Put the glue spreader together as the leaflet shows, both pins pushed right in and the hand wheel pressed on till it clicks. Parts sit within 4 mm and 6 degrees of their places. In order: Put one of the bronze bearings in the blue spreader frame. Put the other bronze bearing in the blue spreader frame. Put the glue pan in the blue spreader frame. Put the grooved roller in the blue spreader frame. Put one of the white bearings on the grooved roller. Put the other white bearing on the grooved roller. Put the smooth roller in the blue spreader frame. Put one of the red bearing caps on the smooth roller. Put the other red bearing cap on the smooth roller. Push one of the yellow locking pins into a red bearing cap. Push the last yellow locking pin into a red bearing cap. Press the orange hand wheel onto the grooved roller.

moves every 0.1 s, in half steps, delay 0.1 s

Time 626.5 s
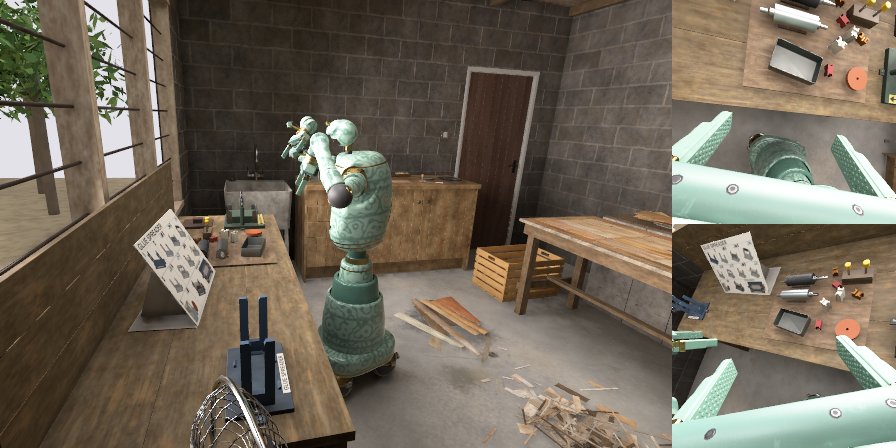C516 R443546731461566435436531570110e444553820 L462576649459591510487483598110e506569589

hold
R502492501e505488507 L502492501e507490498
R504476501e516466515 L503478500e521466496
R504460501e525444520 L504460501e525446497
R504450501e528438520 L504450501e521440499
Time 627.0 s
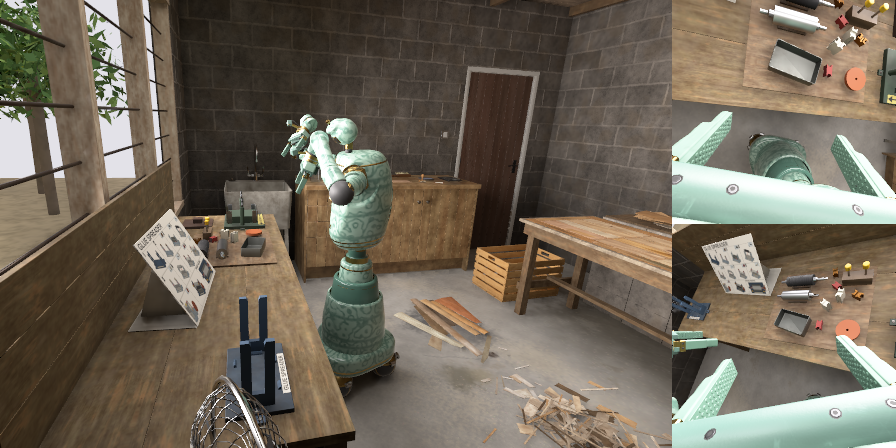C516 R443542730462566435436532570110e446546822 L462571649459591510487483598110e509563589

R502452501e525440517 L502450501e517444501
R497464500500500500500e520452513 L498462499e516452500
R496478499e514468511 L496478499e511470499
R497492500
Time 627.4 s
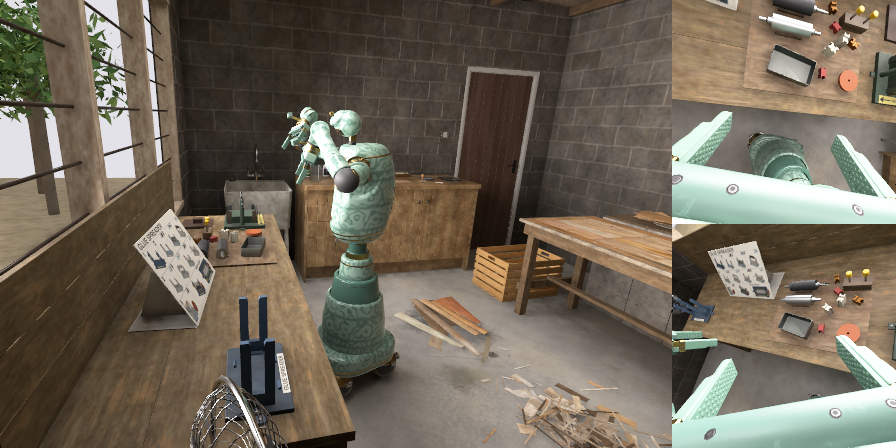C516 R443534730461566435436531570110e451536825 L462563649459591510487483598110e512553589

hold
hold
hold
hold
R502498501500500500460 L493486492
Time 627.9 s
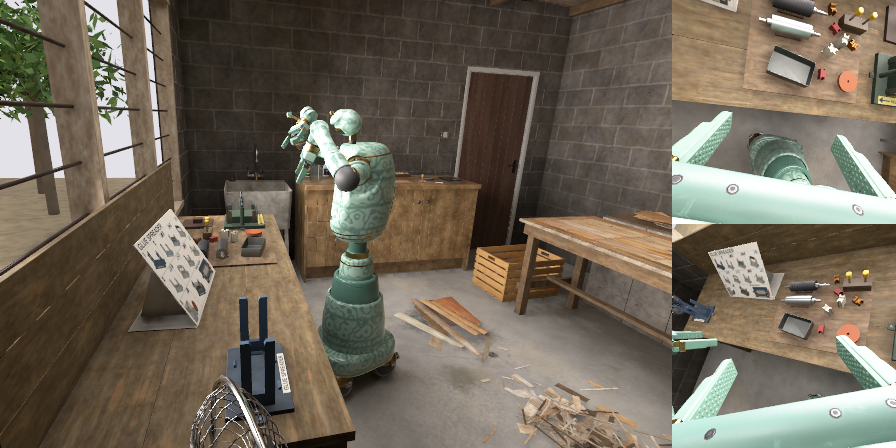C516 R443534731461566435436531570110e451536825 L462563649459591510487483598110e512553589

R500500500500500500460 L481474482
R500500500500500500460 L468458472
R500500500500500500473 L462450464
L460444463
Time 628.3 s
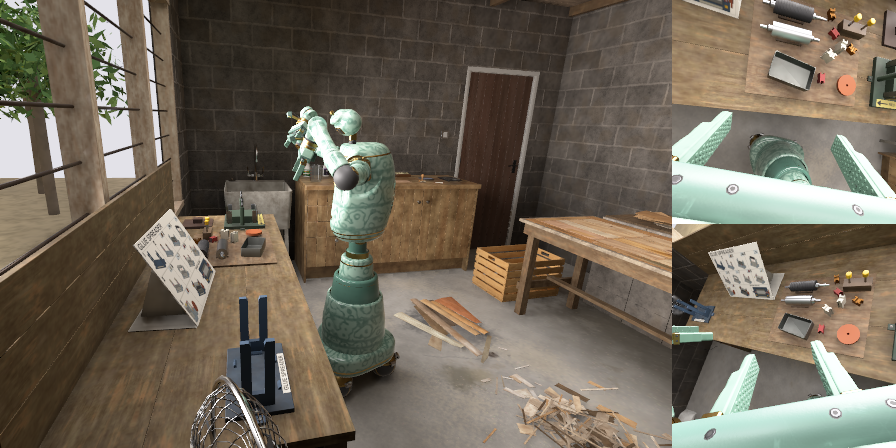C516 R443534730461566435436531570045e451536825 L458557645459591511487483598110e509551590

L462446464
L470458474
L478470480497498500500
L489484488
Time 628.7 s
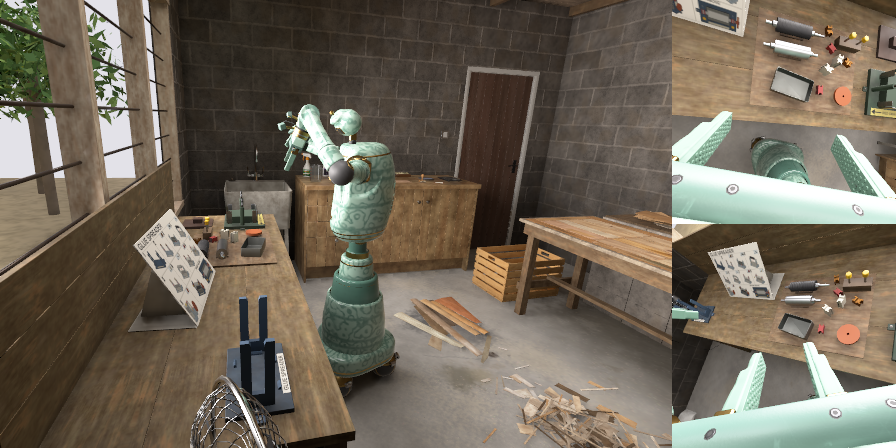C516 R443534731461566435436531570043e451536825 L450547638459591511488482598110e505546591

hold
L502498501
hold
hold
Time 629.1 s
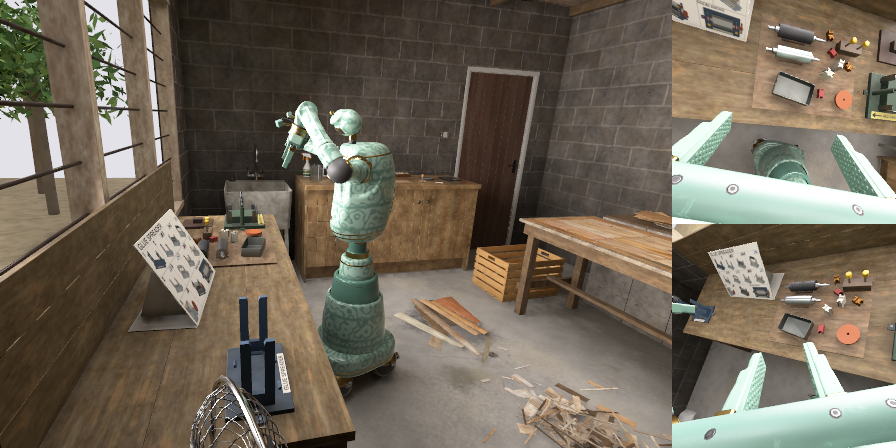C516 R443534731461566435436532570043e451536825 L449546637459591510487483598110e505546591

B501498506
B503494518
B506489531
B508484543
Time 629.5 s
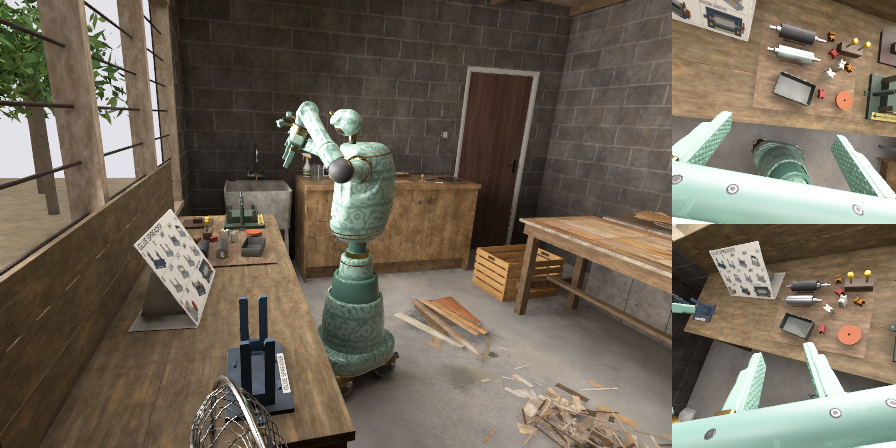C516 R443534729463566435435531569043e448536824 L451546636459591509485483597110e507546592

B510480554
B512477564
B514475571
B515473576
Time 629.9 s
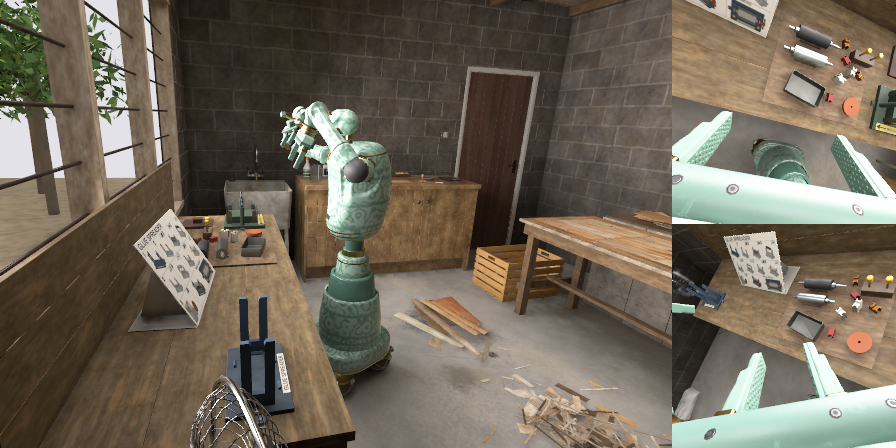C516 R438534722475566429424531557043e424536814 L462546631458591502468483593110e528546598

B516472579
B516472580
B515472579
B514474576
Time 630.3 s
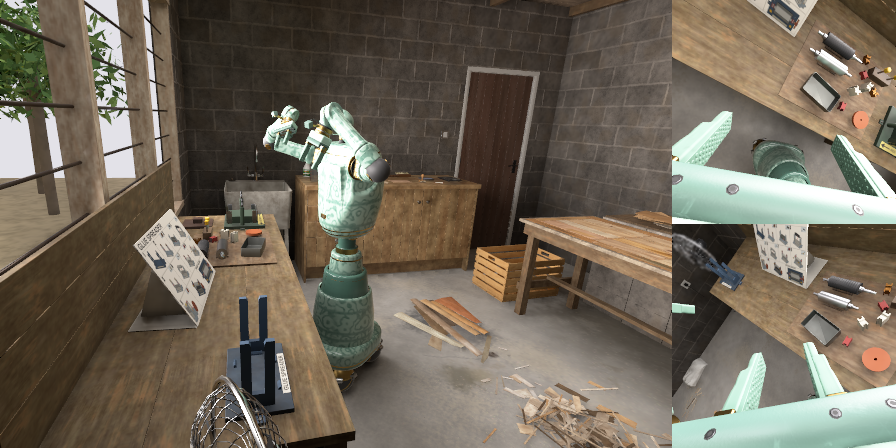C516 R433534710492566425413532538043e399536797 L478546628459591492448483584110e550546610

B513476569
B512478561
B510481552
B508485541
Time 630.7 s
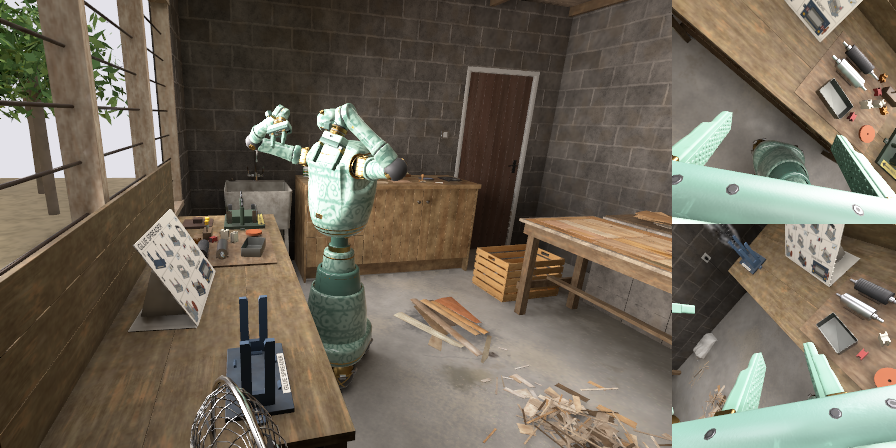C516 R432534700506566425407532520043e382536780 L491546627461591484433483572110e564546623

B505490529
B503494516
L503500500
hold
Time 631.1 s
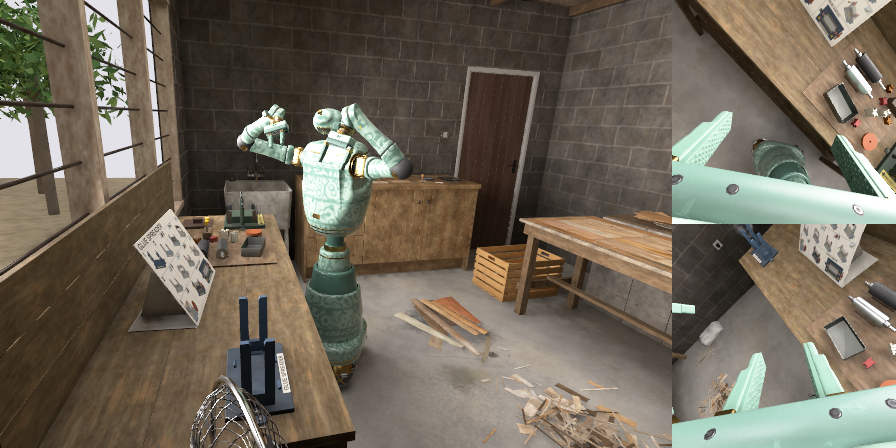C516 R432534696512566426406532513043e377536774 L496546628462591482428483567110e569546628

hold
hold
hold
R502500501500498500500
R507502501500492500500
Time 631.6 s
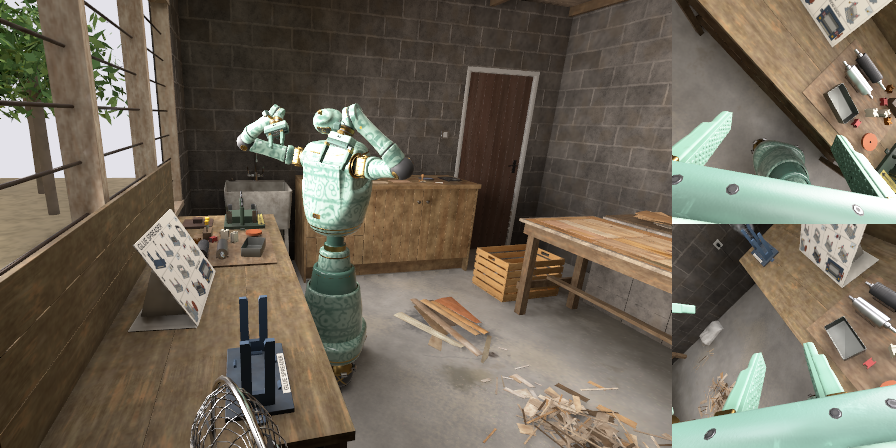C516 R432534696512566426406531513043e378536774 L496546628462591482428483567110e568546628

R513502500500486500500e497508500
R521504499499478502500e496508505
R530504501497470500500e498510503
R536504503494464498500e498516506
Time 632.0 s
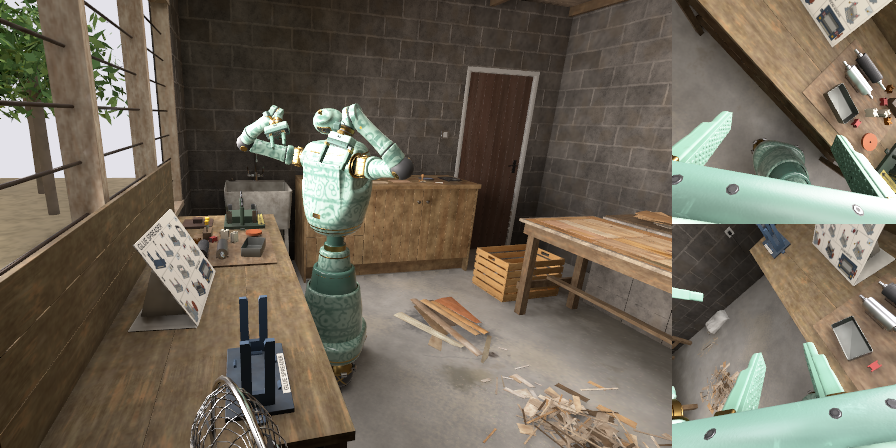C516 R436535696523565428405531498043e377538774 L496546628462591482428483567110e569546628

R540498504491458495500e495518506
R547494505485452493500e494524508
R551486507480450489500e495522509
R551476507474450484500e495526509
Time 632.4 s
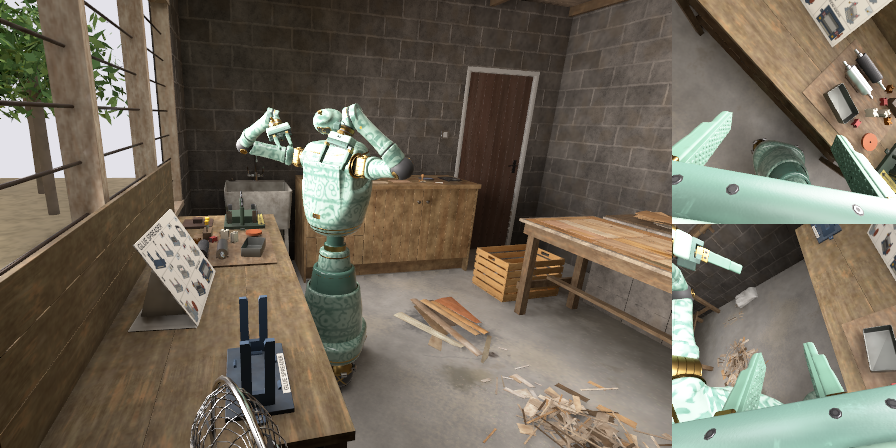C516 R445534697548557433412533465043e376542775 L496546628462591482428483567110e568546628

R548460507466452478500e493532512
R541448507458456472500e495536509
R526434503452464467500e496534512
R507420498447474463500e496534515
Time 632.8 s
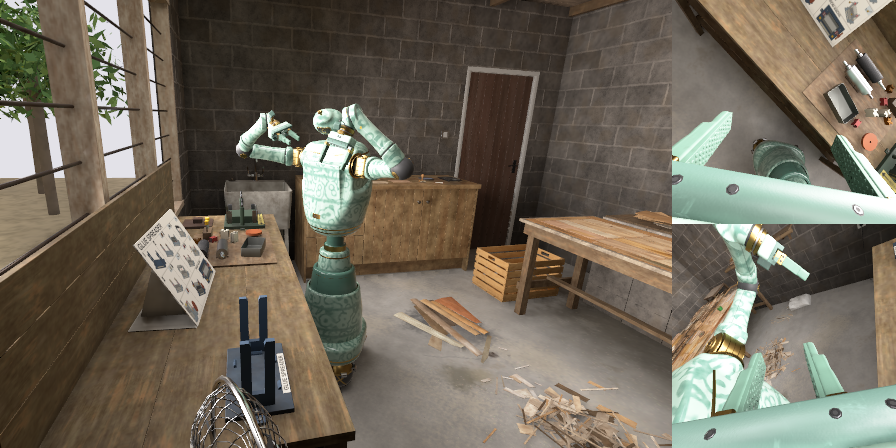C516 R454523698576527441435532431043e375548778 L496546628462591482428483567110e568546628

R483414489444488458500e496536517
R455412479444504455500e497538520
R424418467448522453500e498540519
R392430455455540454500e499538520
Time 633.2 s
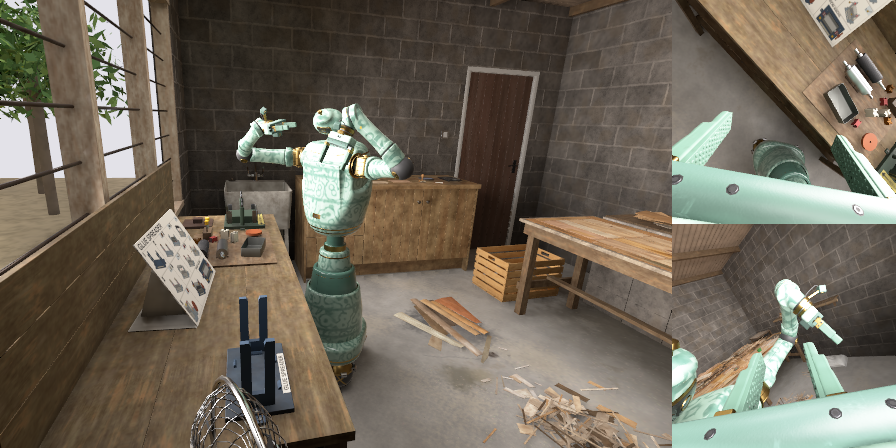C516 R448508695579486440443523421043e375553780 L496546628462591482428483567110e569546628

R366454444465554457500e501538518
R342486438477568461500
R325524437494576469500e503538522
R318562442510580477500e504534524
